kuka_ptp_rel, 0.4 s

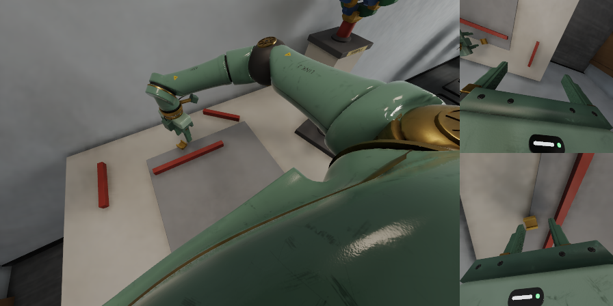R joints 88 18 -103 74 -119 89 102, 531 -100 90, -1 -2 -100, -94 -33 2, 48. L joints 140 41 -114 90 162 -120 85, 471 250 440, 0 0 -100, 0 100 0, 110. Torso joints 353. Base. Head -34 59. Camera 117 -38 574, 43 -29 -85, -57 -82 0

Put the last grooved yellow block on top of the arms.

R: PTP_REL {A1 -1.86, A2 -4.63, A3 0.09, A4 -7.33, A5 0.54, A6 -1.02, A7 -2.08}
